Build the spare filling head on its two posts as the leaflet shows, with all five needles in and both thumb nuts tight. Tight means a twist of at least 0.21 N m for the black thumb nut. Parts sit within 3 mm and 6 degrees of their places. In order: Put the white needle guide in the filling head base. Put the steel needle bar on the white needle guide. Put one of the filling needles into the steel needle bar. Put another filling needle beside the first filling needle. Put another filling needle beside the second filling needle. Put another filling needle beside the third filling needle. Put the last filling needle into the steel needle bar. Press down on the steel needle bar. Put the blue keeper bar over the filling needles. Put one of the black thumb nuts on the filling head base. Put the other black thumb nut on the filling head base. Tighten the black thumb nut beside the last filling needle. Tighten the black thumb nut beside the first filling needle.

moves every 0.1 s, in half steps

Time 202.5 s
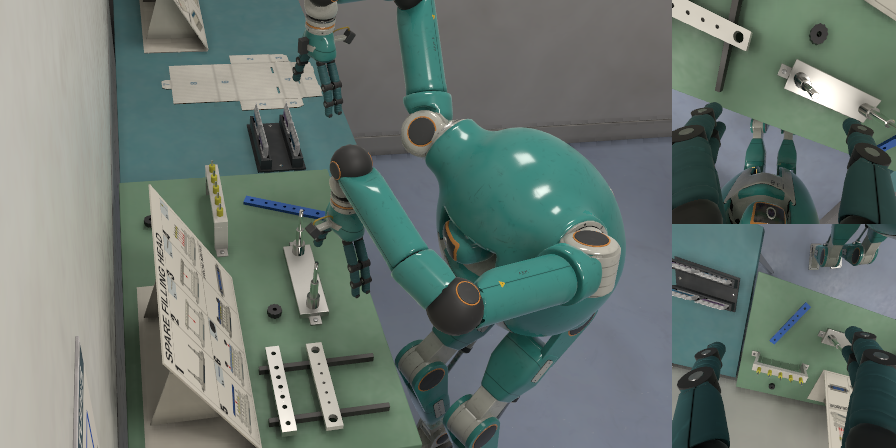C541 R508730619500600500555500416126t500425646i512574647m488574647e557693670 L523768527500600499445500583126t500575645i512426647m488426647e567735473

hold
L500488500e503482501
L500468500e505460504
L500454500e508448505
L500454500e511444507
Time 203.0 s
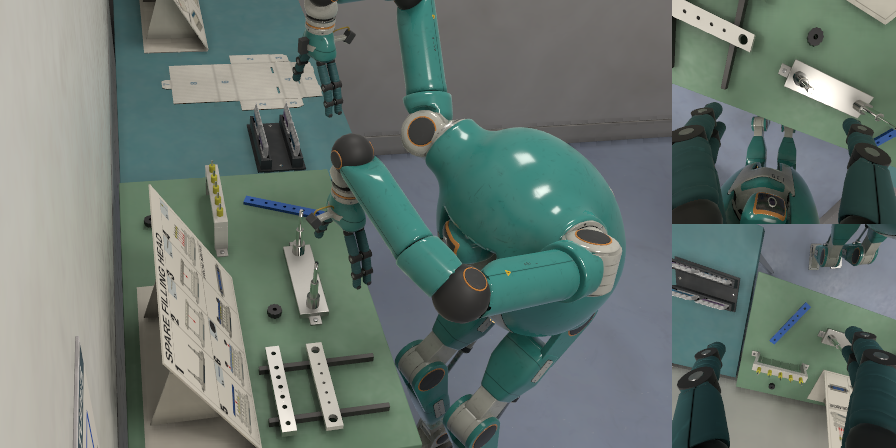C541 R508730619500600500555500416126t500425646i512574647m488574647e557693670 L523761527500600499445500583126t500575645i512426647m488426647e568729473

L500468500e511460503
L500486500
hold
hold
B501500498
